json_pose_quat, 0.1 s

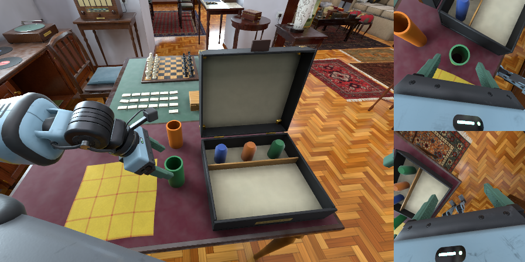R 440 -349 1055, 15 -7 -99, -34 -94 1, 110. L 420 178 932, 32 -44 -84, -81 -58 -1, 84. Base. Head 15 46. Camera 185 21 1327, 67 18 -72, 26 -97 0
{"right": {"position": [0.440, -0.349, 1.055], "rotation": [0.020, 0.982, -0.169, 0.081], "gripper": 0.110}, "left": {"position": [0.420, 0.178, 0.932], "rotation": [0.125, 0.853, -0.441, 0.252], "gripper": 0.084}, "base": [0.000, 0.000, 0.000], "head": [0.260, 0.802]}

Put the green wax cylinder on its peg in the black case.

{"left": {"position": [0.431, 0.161, 0.905]}}
